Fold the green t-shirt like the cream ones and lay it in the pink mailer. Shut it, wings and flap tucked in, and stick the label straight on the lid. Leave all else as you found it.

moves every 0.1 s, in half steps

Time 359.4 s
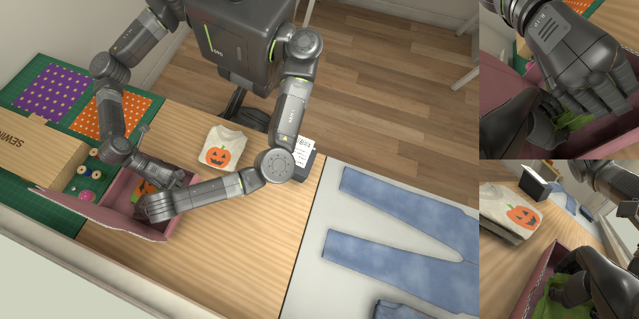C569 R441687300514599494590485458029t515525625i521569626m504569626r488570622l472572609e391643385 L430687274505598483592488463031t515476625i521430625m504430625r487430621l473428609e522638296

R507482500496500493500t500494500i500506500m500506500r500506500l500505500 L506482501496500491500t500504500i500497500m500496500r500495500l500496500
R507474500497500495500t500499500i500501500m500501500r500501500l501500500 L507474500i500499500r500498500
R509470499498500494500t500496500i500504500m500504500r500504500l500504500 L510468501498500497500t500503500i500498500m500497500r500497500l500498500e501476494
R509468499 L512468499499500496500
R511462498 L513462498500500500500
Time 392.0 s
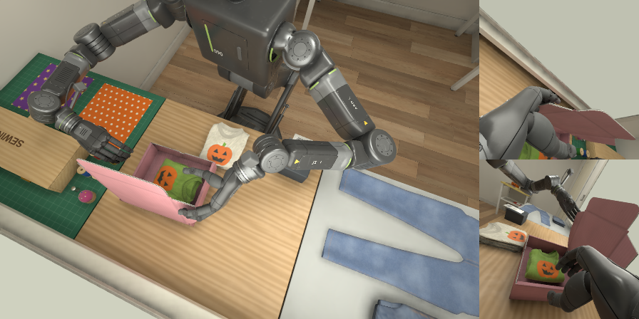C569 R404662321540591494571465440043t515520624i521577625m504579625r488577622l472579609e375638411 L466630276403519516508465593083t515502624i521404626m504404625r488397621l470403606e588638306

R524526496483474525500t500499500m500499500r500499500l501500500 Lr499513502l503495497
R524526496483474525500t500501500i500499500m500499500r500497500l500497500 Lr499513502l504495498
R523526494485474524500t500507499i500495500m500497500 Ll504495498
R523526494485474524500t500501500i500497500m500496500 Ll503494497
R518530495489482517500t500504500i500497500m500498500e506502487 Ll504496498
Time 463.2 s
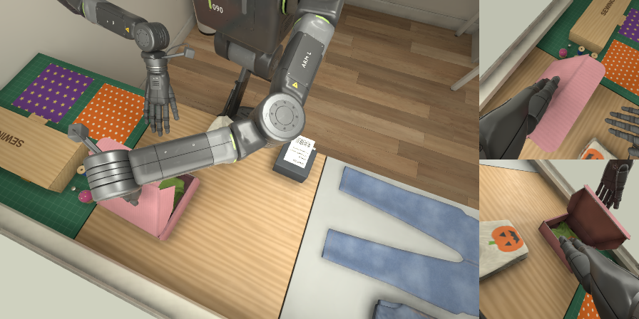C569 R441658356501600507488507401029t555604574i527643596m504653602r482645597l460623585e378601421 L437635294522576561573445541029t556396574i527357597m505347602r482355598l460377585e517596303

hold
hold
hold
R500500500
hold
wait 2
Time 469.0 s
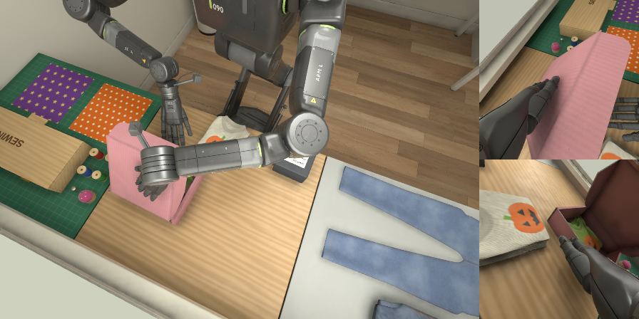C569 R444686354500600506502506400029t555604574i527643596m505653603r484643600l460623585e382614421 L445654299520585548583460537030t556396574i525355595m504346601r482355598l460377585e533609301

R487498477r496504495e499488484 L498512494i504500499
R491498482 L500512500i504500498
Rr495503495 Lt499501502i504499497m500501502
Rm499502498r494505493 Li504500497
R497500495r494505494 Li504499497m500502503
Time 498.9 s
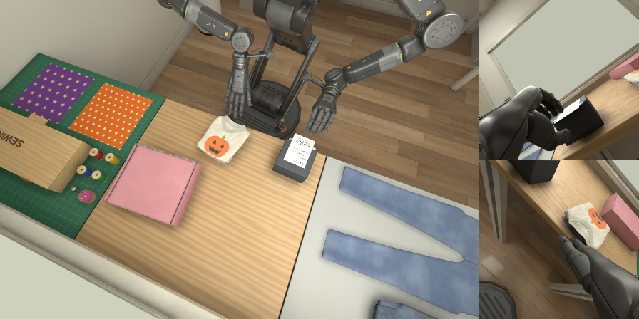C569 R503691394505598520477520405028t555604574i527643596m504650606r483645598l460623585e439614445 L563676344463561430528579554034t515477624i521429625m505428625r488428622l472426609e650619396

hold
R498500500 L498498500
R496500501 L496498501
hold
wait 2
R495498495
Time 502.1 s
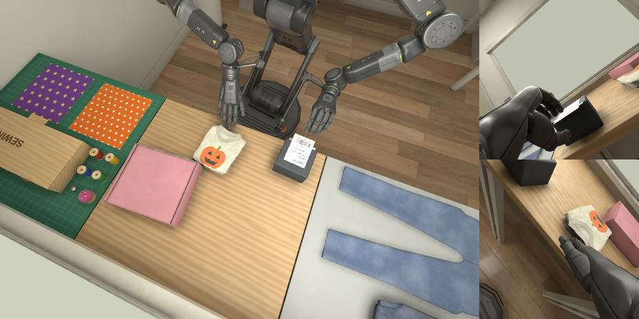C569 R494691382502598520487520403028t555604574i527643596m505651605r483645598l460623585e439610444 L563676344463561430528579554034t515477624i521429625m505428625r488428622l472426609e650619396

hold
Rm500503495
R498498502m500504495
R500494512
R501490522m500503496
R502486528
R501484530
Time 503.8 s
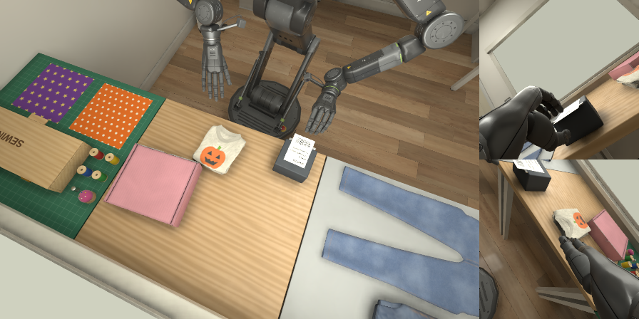C569 R480671401500599517499517401029t555604574i527643596m505653602r483645598l460623585e420595464 L563676344463561430528579554034t515477624i521429625m505428625r488428622l472426609e650619396

hold
hold
L495500497491500505500t500499500r500501500l500501500
L492502489481500509500i500502500m499502500r500502500l500502500e484530504
L490504485475500512500t500495499e477540506
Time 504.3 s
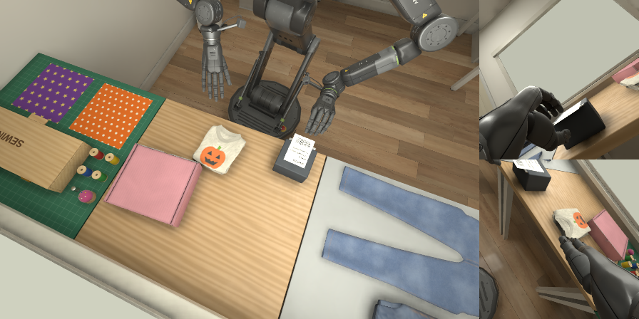C569 R480671401500599517499517401029t555604574i527643596m505653602r483645598l460623585e420595464 L562677342461555426525584548032t515476624i521430625m504429625r488429622l472427609e649622396

L488502486475500512500t500499500i500501500m500502500l500502500
L488504488476500514500t500497500r500501500
L490502487477500511500t500494499i500503499m500502499r500501500
L490502485485500508500t500499500i500501500m500501500l500501500
L490498485t500496499i500503500m500502500r500501500l500501500
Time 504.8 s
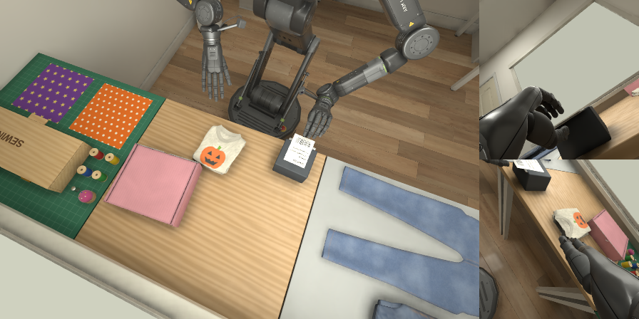C569 R480671401500599517499517401029t555604574i527643596m505653602r483645598l460623585e420595464 L560677339457538418518592534024t515471624i521432625m504431625r488431622l472429609e643631398

L489498483t500502500i500498500m500499500r500501500l500501500
L489498483t500497500i500501500m500501500r500502500l500502500
L490500485t500502501m500501500
L492500485t500499500
L495498491t500503500m500501500
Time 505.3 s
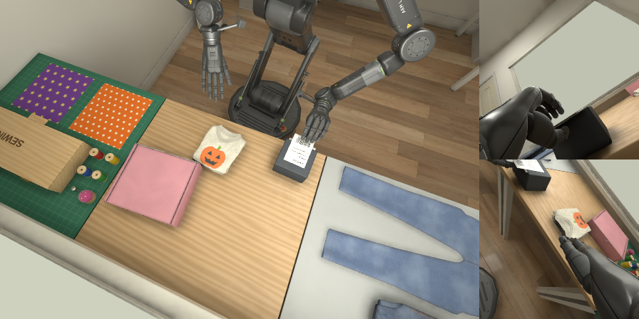C569 R480671401500599517499517401029t555604574i527643596m505653602r483645598l460623585e420595464 L557677334457538418517593533023t515471624i521433625m504433625r488433622l472431609e641633397

Lt500502500
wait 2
Lt500498500i500501500m500503500r500502500l500502500
Li500500501m500501500
Lt501491498i500503499m500502499
Lt500501500i500501500m500501500
Lt500496499i500503499m500502500r500503500l500503500
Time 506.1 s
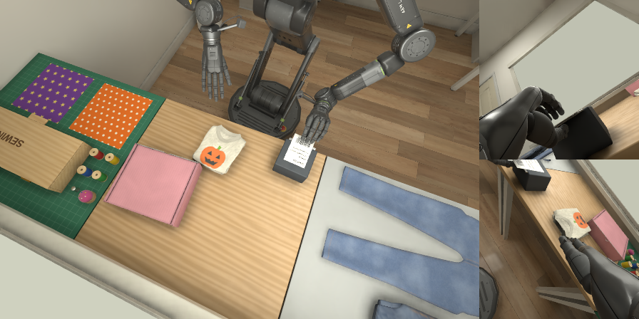C569 R480671401500599517499517401029t555604574i527643596m505653602r483645598l460623585e420595464 L557677334457538418517593533017t516468623i521435625m504435625r488435622l472433609e641633397

Lt499503501i500500501m500501501r500502500
Lt499499501i500503500m500503500r500502500
Lt500499500i500501500m500501500
Lt501489497i500505499m500504499
Lt500499500i500500501m500501500
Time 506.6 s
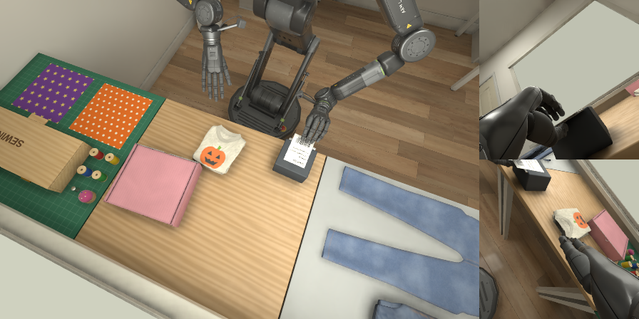C569 R480671401500599517499517401029t555604574i527643596m505653602r483645598l460623585e420595464 L557677334457538418517593533010t516464623i521439625m504439625r488437622l472436609e641633397

Lt500495499i500503499m500502499r500503500l501503500
Lt499505502i500500501m500501501r500502500l501502500
Lt500501500i500502499m500501500r500502500l500502500
Lt501493498i500505499m500502499
Lt500498501i500504500m500503500r500503500l500503500
Lt500499500i500500501m500501500
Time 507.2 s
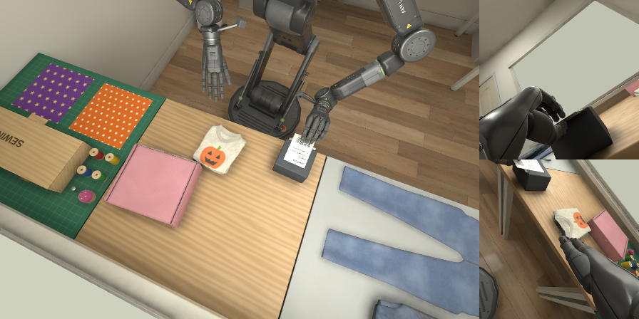C569 R480671401500599517499517401029t555604574i527643596m505653602r483645598l460623585e420595464 L557677334457538418517593533004t516461623i521443624m504441624r488440622l472439609e641633397

Lt500495498i500502499m500502499
Lt499500500i500501500m500500501
Lt500494499i500504499m500502500
Lt501489496i500507498m500503499
Lt502483493i499509496m500505497r500505500l500505500
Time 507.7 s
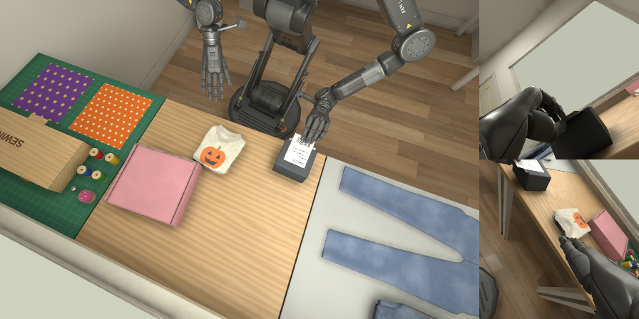C569 R480671401500599517499517401029t555604574i527643596m505653602r483645598l460623585e420595464 L557677334457538418517593533000t515459623i521444625m504443625r488442621l473441609e641633397

Lt502486494m500504498
Li499509496m500504498
Li500509497r500503499
Lr500504498
hold
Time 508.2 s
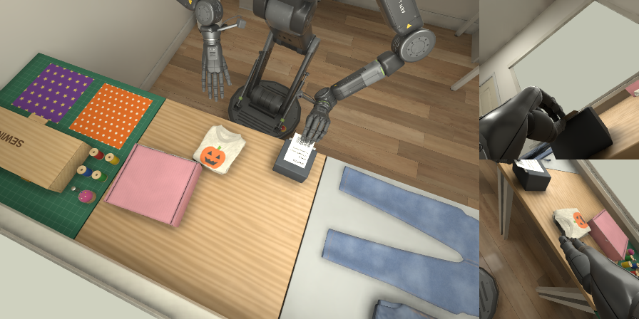C569 R480671401500599517499517401029t555604574i527643596m505653602r483645598l460623585e420595464 L557677334457537418517593533000t515457622i521445624m504444624r487445622l472446609e641633397

hold
hold
L498494500502500498500
L498488498506500497500
L498484498508500497500
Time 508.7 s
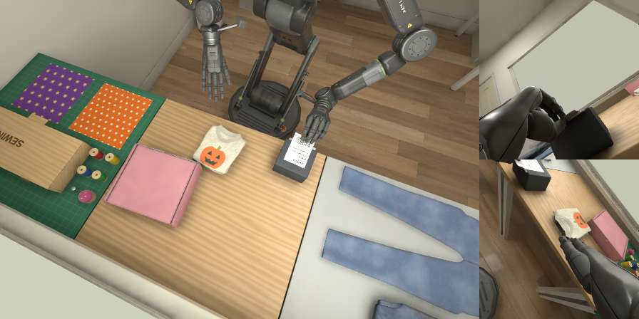C569 R480671401500599517499517401029t555604574i527643596m505653602r483645598l460623585e420595464 L557676334457539418518592534000t515457622i521445624m504445624r487446622l472446609e641632396

L498484498508498497500
L498486498507498495500m500503499r501503499
L498484498507500495500t501487495i499509497
L497482496508500497500
L495480495510500497500i499510496m501504499l500501500
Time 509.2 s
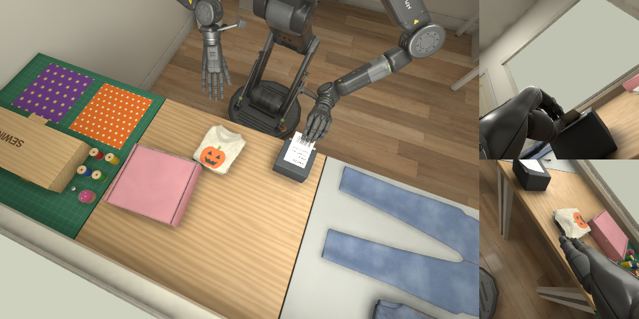C569 R480671401500599517499517401029t555604574i527643596m505653602r483645598l460623585e420595464 L557673333459546421521589541000t515456622i520445625m504445624r488447621l472446609e644628395

L495478495510500497500t501487495
L495478495509500495500i500511496
L497478494509500495500
L495480495507500495500
L498486498
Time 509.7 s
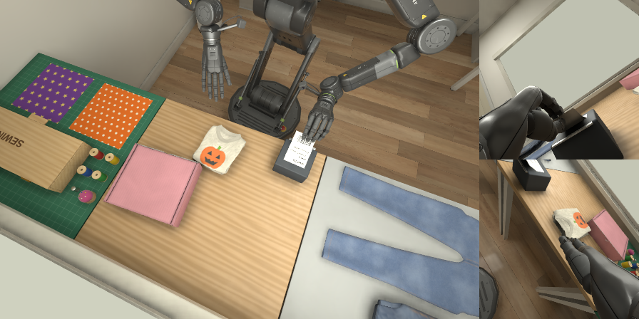C569 R480671401500599517499517401029t555604574i527643596m505653602r483645598l460623585e420595464 L556669332461553425525584548000t515455622i521445625m504445625r488448621l472447609e646622393

L498494500
hold
Li499511495m500506498l500501500
hold
L498494500502500500500t500489496i499510496m500505498
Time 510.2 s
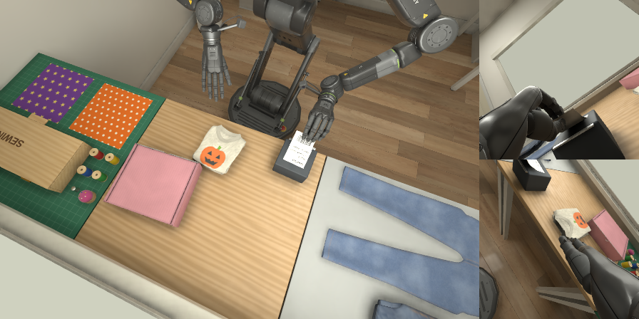C569 R480671401500599517499517401029t555604574i527643596m505653602r483645598l460623585e420595464 L556668332461554425525584548000t515456622i521446625m504445625r488448621l472447609e646622393

L496486499504500497500t500491497i499508497m500504498
L495480495504500497500t500492497m500503498
L495478493504500497500t500493497i499507497
L495478493504500497500t500494497
L493476493506500497500t500494498m500503499
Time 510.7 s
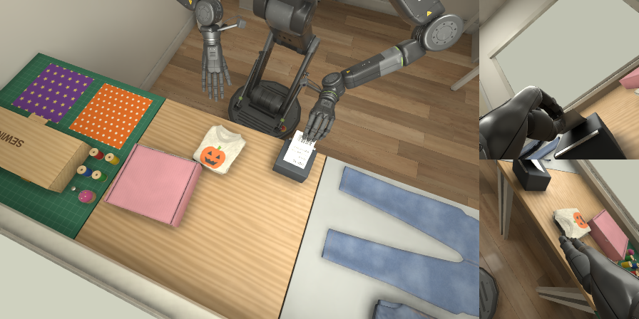C569 R480671401500599517499517401029t555604574i527643596m505653602r483645598l460623585e420595464 L555665330462557427526582551000t515456623i521446625m504445625r488448621l472448609e647619392

L493476493t500494498
L495474493504500499500i500506498
L495474495t501494498
L495472495504500497500
L495474495t500495498r500499500
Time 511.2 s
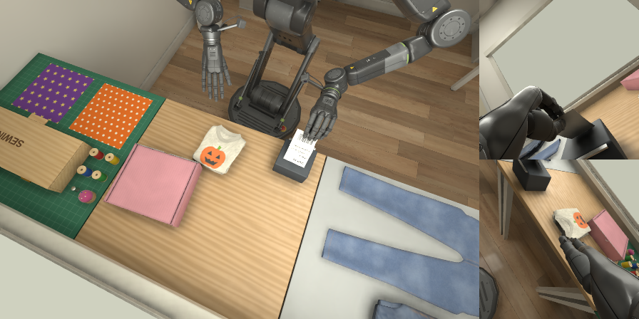C569 R480671401500599517499517401029t555604574i527643596m505653602r483645598l460623585e420595464 L554659329463560429527580553000t515457623i521446625m504445625r488448621l472448609e648615390

L495472493504500497500m500502499
L495470495
L496462499
L498458500
L498454500
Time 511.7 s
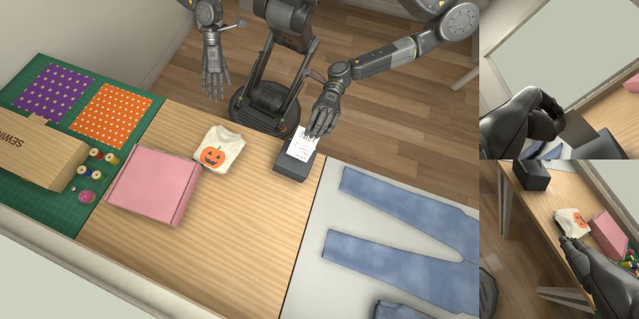C569 R480671401500599517499517401029t555604574i527643596m505653602r483645598l460623585e420595464 L554652327464562430528579555000t515457623i521446625m504445625r488448621l472448609e649610388

L498454500
L498454502
L498464502
hold
hold
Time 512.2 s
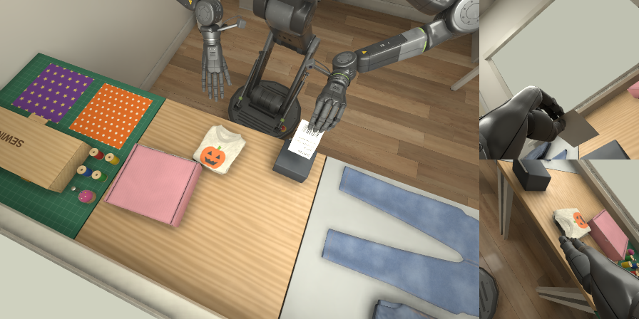C569 R480671401500599517499517401029t555604574i527643596m505653602r483645598l460623585e420595464 L554643327464561430528579555000t515457623i521446625m504445625r488448621l472448609e650604388

L500498502
hold
hold
hold
B506500500
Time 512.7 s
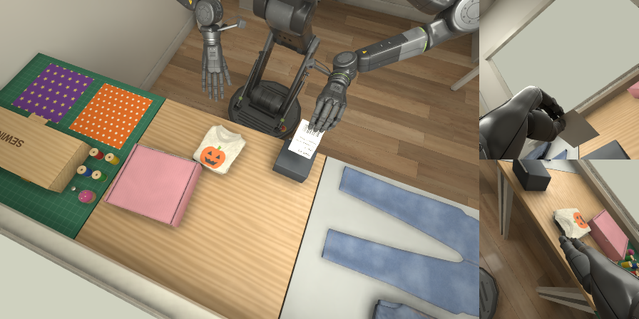C569 R480671401500599517499517401029t555604574i527643596m505653602r483645598l460623585e420595464 L554643327464561430528579555000t515457623i521446625m504445625r488448621l472448609e650604388

B516500500
B529500500
B539500500
B549500500
B556500500
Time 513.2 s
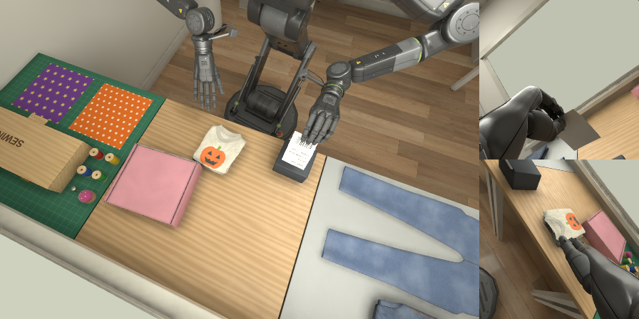C569 R472671388500599517499517401029t555604574i527643596m505653602r483645598l460623585e412595451 L545643315464561430528579555000t515457623i521446625m504445625r488448621l472448609e642604375

B562500500
B563500500
L498498502 B564500499
B561500499
B558500500
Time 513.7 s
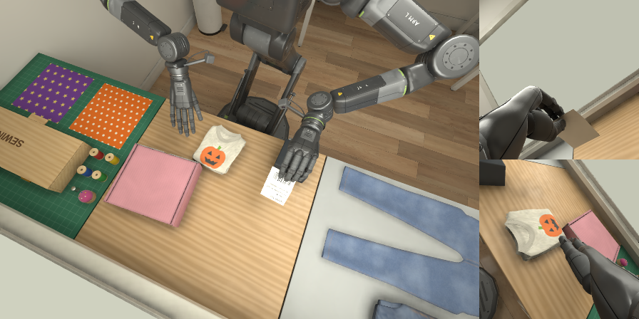C569 R454671361500599517499517401029t555604574i527643596m505653602r483645598l460623585e394595424 L527643288464561430528579555000t515457623i521446625m504445625r488448621l472448609e624604348

B551500500
B543500500
B532500500
B520500500
hold
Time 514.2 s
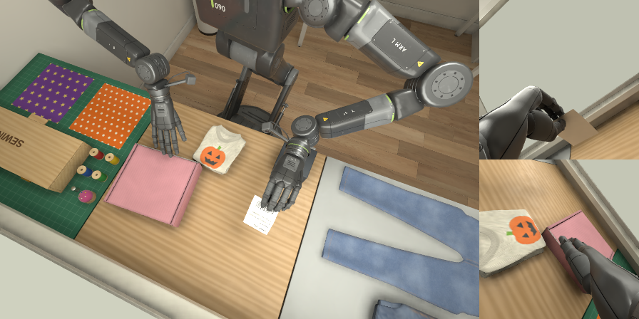C569 R442671344501598517499517402029t555604574i527643596m505653602r483645598l460623585e383595408 L516643270464562430528579555000t515457623i521446625m504445625r488448621l472448609e613604331

hold
hold
R475498496500492500500 L467500511500498500500 B501500500
R451498485500486500500 L432506517
R432498480498482500500 L409510524500496500500
